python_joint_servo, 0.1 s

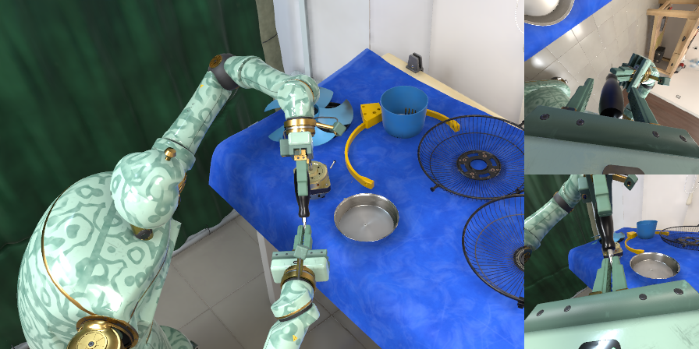R joints 119 36 -82 112 -41 22 -65, 566 78 144, -2 100 -7, 99 3 10, 5. L joints -14 121 71 108 -53 74 29, 561 150 194, 8 -76 -65, 7 -64 76, 60. Torso joints 8. Camera 741 -851 1253, -18 69 -70, 98 14 -12
right.servo_j([2.070, 0.620, -1.428, 1.948, -0.711, 0.381, -1.136])
right.gripper.move(0.005)
left.servo_j([-0.243, 2.106, 1.238, 1.882, -0.922, 1.290, 0.512])
left.gripper.move(0.060)
torso.move(0.008)

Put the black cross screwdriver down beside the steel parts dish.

right.servo_j([2.069, 0.620, -1.427, 1.949, -0.710, 0.379, -1.136])
right.gripper.move(0.000)
left.servo_j([-0.218, 2.090, 1.237, 1.851, -0.927, 1.354, 0.477])
